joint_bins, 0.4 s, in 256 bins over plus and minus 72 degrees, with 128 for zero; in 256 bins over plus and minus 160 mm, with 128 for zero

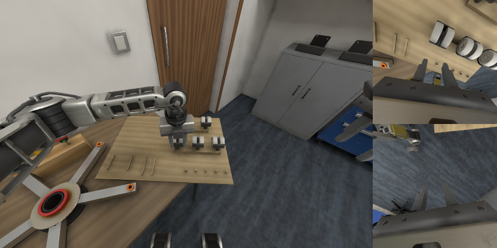R joints 102 93 -77 131 -74 109 -56, 271 -359 302, 0 0 -100, 99 11 0, 37. L joints 75 21 -85 98 -101 92 86, 400 32 128, -6 0 -100, 15 -99 -1, 37. Torso joints 431. Base. Head 0 46. Camera 121 0 525, 69 0 -72, 0 -100 0

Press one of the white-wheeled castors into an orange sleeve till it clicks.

128 128 128 128 128 128 128 87 131 100 126 88 129 126 101 85 128 128 128 128 128 128
